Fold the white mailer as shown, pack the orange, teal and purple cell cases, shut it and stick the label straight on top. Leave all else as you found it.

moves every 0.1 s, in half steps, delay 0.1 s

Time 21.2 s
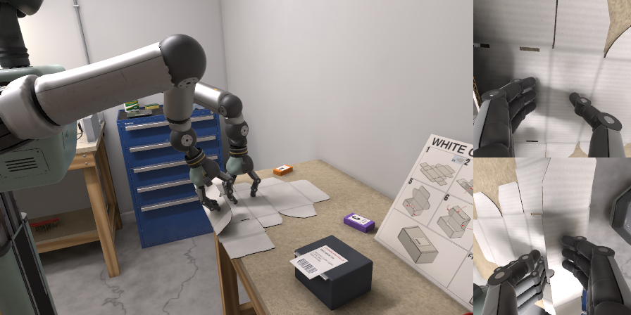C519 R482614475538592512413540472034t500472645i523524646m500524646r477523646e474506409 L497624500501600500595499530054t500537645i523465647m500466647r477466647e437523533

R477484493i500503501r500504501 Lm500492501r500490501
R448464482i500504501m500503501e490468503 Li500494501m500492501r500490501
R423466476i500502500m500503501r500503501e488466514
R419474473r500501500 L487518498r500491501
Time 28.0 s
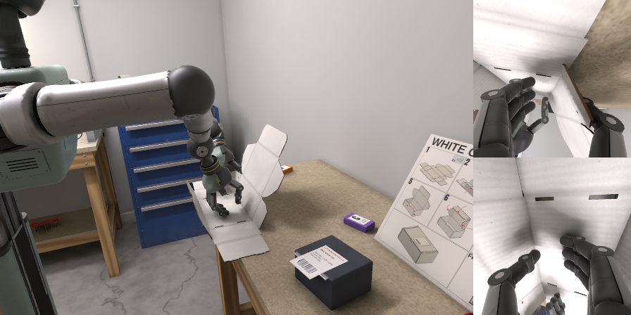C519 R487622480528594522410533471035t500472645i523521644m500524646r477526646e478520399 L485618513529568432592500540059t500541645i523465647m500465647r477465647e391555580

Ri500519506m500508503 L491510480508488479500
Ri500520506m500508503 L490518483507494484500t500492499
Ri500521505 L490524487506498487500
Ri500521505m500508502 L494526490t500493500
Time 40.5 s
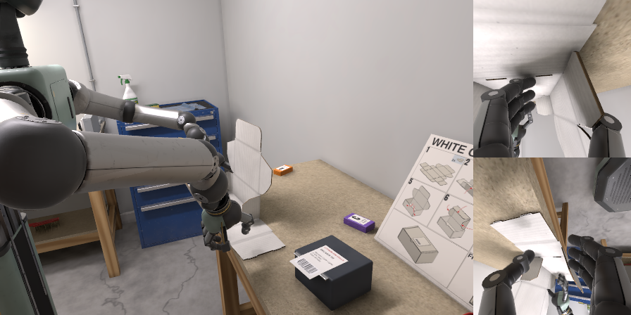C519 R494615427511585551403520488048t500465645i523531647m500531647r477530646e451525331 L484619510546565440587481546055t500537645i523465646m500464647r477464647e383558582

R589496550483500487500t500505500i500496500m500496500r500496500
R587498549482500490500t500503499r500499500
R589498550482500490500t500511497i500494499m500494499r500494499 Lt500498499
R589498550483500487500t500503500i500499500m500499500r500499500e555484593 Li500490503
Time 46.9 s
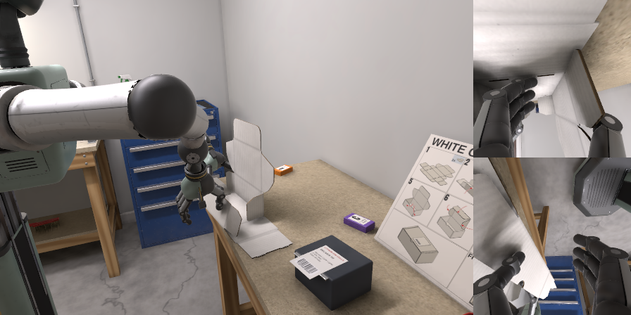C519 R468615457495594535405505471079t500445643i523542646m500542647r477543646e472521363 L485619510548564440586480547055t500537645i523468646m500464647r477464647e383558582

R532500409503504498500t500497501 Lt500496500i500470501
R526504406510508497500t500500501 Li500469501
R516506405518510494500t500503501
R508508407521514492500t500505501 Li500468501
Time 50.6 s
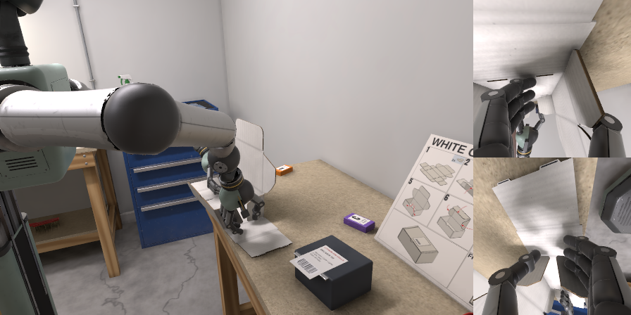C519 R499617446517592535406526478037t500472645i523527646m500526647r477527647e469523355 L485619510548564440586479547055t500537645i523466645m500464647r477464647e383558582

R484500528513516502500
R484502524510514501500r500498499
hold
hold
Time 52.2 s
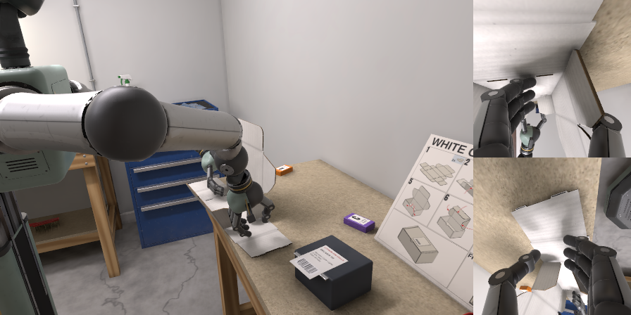C519 R506615438519592535405526484037t500472645i523527646m500526647r477527647e465522349 L485619510548564440586479547055t500537645i523466645m500464647r477464647e383558582

R587494509496490489500
R595498528495494491500
R585504543e536496576
R570512545497500499500
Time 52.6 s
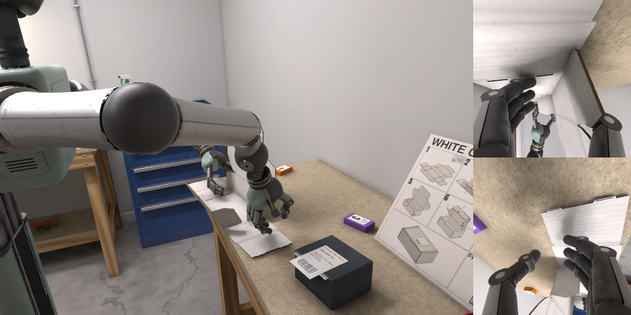C519 R523614442523592533407531478037t500472645i523527646m500526647r477526647e471522360 L485619510548564440586479547055t500537645i523466645m500464647r477464647e383558582

R551522535 Li500467500
R525536518
R503538501
R486520492499502498500
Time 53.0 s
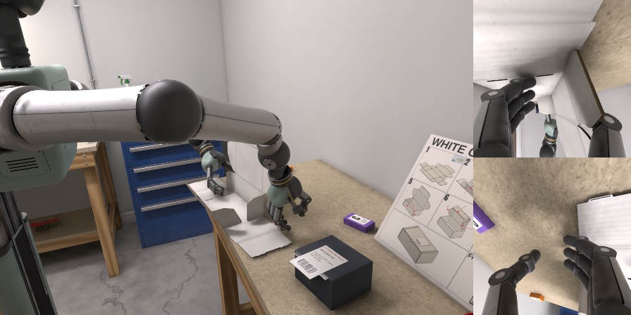C519 R533620447522592532407530478037t500472645i523527646m500526647r477526647e474525369 L485619510548564440586479547055t500537645i523466645m500464647r477464647e383558582

R475506485499504498500
R468504482500508500500
R466502478500512500500
R466502478500512500500i500506502
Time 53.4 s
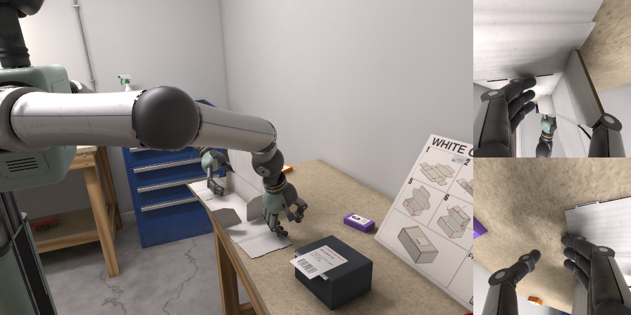C519 R528622444524592531407531482037t500472645i523522645m500526647r477526647e472525363 L485619510548564440586479547055t500537645i523466645m500464647r477464647e383558582

R466502478500512500500i500508502
R467502480501514502500 Lt500497499
R470492481501510502500t500503500i500501502m500497500r500497500
R471466487499504503500t500505500i500498501m500494500r500494500
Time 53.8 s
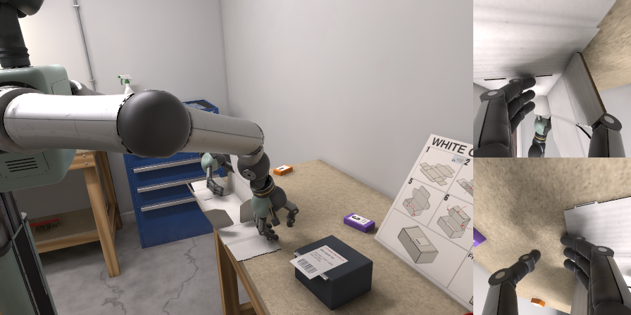C519 R521621440527592529405531491037t500472645i523522646m500526647r477526647e470525357 L485619510547564440586480546055t500537645i523465645m500464647r477464647e383558582

R467452491500496504500t500505500i500496501 Li500469500
R439470487501490509500t500505500i500498500m500495500r500495500e481482464
R416492480503488512500t500506498i500496499m500497499r500497499e476492459 Li500470501
R407502476503486512500t500501500i500499500m500499500r500499500e472498456 Li500471501
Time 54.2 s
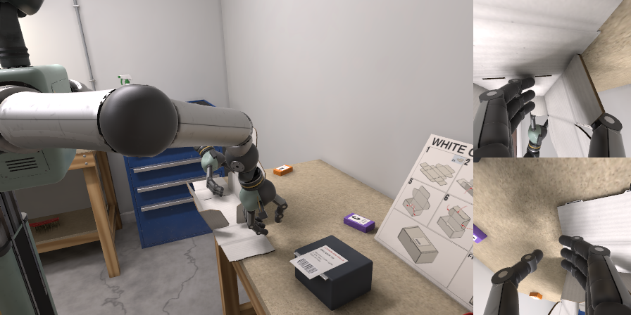C519 R510614437522593530405527487025t500477645i523519647m500520647r477520647e466522349 L485618510547564440586480546054t500536645i523464645m500464647r477464647e383558582

R404504475503486512500t500501500i500501500m500499500e470504453 Le492518498
R411498478504486514500i500501500 Lt500498500i500471501
R408502478504486514500i500501500
R405504477503486512500 Lt500499500i500472501
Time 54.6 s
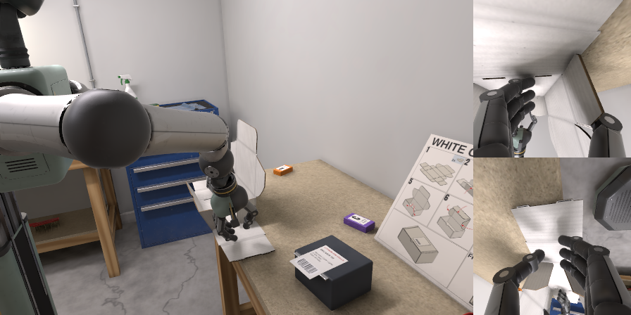C519 R490615431510593535404519478023t500479645i523519646m500519647r477520647e459523339 L485619510547564440586480546055t500537645i523465645m500464647r477464647e383558582

R422502481502488511500
R460500491501492506500
Li500473501
Lt500498500
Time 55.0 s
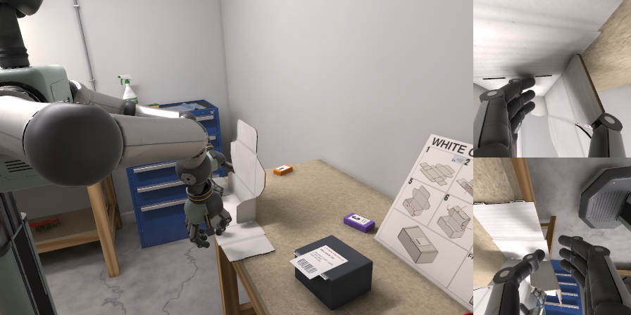C519 R476615428503593536405514471022t500479645i523519646m500519647r477520647e455524335 L485619510547564440586480546055t500537645i523465645m500464647r477464647e383558582

Li500473502
R497500515
R490500550e534494538 Li500474502
R483498577500498500500e551490563
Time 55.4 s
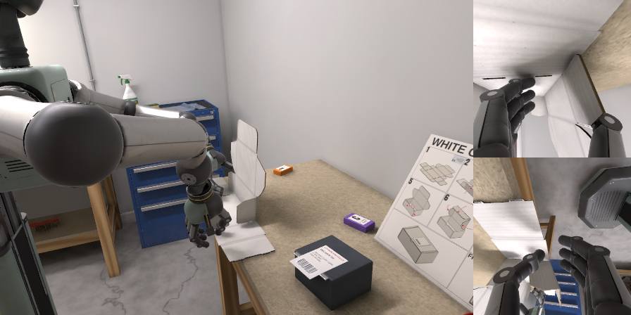C519 R476615430502593536405514472022t500479645i523519646m500519647r477520647e458524338 L485619510547564440586480546055t500537645i523465646m500464647r477464647e383558582

R481498578 Lt500498500
R485500565
R484500556
R485500550499500503500 Li500474502
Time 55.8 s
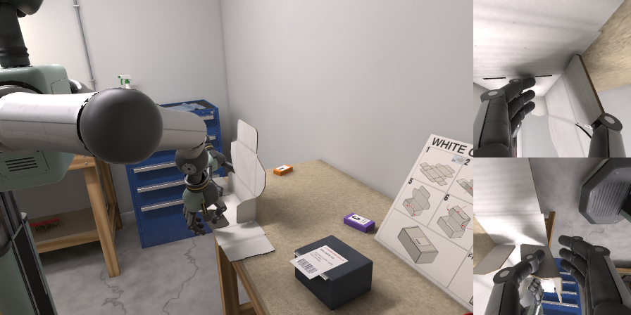C519 R472615446502593536405514471022t500479645i523519646m500519647r477520647e467523351 L485618510547564439586480546056t500538645i523465646m500464647r477464647e383558582

R487502549499498505500
R489502548499498505500 Lt500497500
R488500551499500505500
R489502544499500505500r500499500e518498547
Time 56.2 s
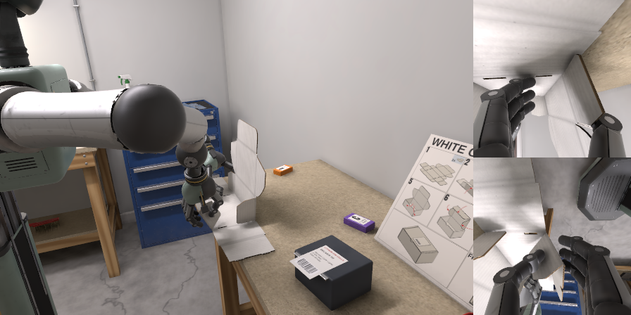C519 R469615456499594535405510470022t500479645i523519646m500519647r477520647e472523362 L485618510547564440586480546056t500538645i523465646m500464647r477464647e383558582

R494502525e510492529
Re503496505
hold
Rt500497500i500503500m500503500r500502499
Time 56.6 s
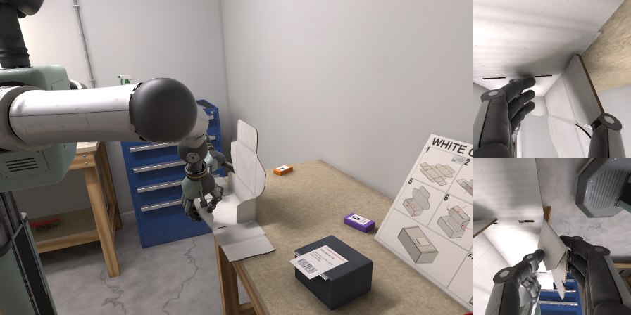C519 R468615460497594535405508470022t500479645i523519646m500519647r477520647e473523366 L485618510547564439586480546055t500537645i523465646m500464647r477464647e383558582

R500500500t500493500i500507500m500507500r500507499
Rt500488500i500510500m500510500r500511499
Rt500484500i500511500m500511500r500512500
Rt500482499i500512500m500512500r500511500
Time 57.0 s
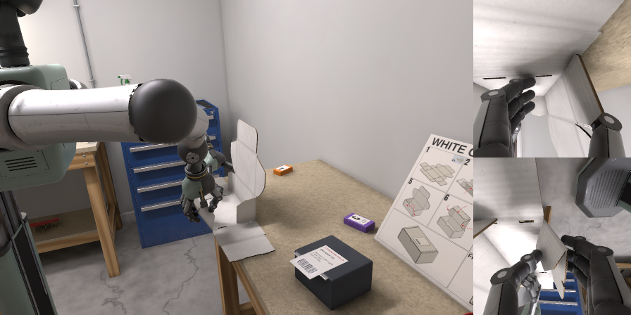C519 R468615460497594535405508470037t500471645i523526647m500526647r477527646e473523366 L485618510547564439586480546055t500537645i523465646m500464647r477464647e383558582

Rt500481499i500512500m500512500r500511500
Rt500481498i500512500m500512500r500511500
Rt500485498i500508500m500508500
Rt500490499
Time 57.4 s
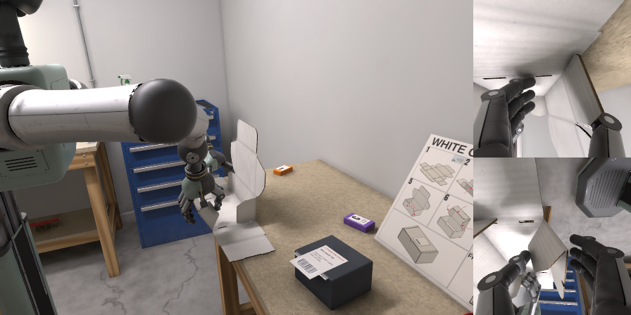C519 R468615460497594535405508470072t500451644i523540647m500540647r477540646e473523366 L485618510547564440586480546055t500537645i523465646m500464647r477464647e383558582

Rt500501501
R506500487t500508502
R518500452t500511502
R526500422502502499500t500511501
